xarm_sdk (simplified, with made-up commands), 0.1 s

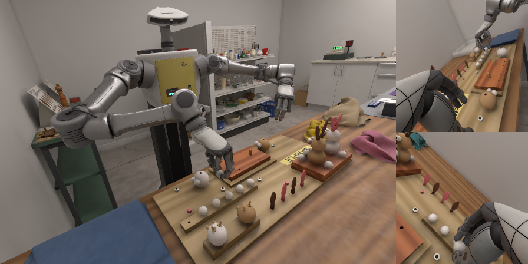R 645 -160 99, 2 0 -100, 98 21 2, 15, tips 16 35 134, 26 65 136, 6 67 135, -11 46 60. L 531 275 138, 1 -26 -97, -71 67 -19, 44, tips 14 -21 134, 26 -81 135, 7 -81 135, -11 -43 72. Base. Camera 1024 -452 441, -79 47 -39, 55 83 -9
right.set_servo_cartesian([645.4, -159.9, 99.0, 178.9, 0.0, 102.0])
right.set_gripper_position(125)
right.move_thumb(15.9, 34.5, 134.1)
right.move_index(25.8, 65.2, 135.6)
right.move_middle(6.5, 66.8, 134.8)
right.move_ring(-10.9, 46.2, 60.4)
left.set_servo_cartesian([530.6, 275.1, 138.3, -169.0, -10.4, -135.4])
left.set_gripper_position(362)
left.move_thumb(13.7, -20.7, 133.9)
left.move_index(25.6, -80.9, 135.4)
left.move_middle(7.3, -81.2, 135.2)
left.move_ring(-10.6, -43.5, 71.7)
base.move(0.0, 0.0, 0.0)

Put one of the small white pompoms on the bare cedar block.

right.set_servo_cartesian([631.5, -112.1, 98.1, 179.0, 0.0, 105.5])
right.set_gripper_position(7)
right.move_thumb(16.9, 48.6, 130.1)
right.move_index(24.6, 57.6, 133.6)
right.move_middle(6.3, 61.2, 133.0)
right.move_ring(-10.9, 45.7, 60.4)
left.set_servo_cartesian([530.8, 275.3, 138.3, -169.0, -10.4, -135.4])
left.set_gripper_position(365)
left.move_thumb(13.9, -20.8, 133.9)
left.move_index(25.6, -80.8, 135.4)
left.move_middle(7.4, -81.4, 135.3)
left.move_ring(-10.6, -44.1, 71.2)
base.move(-0.1, 0.0, 0.0)
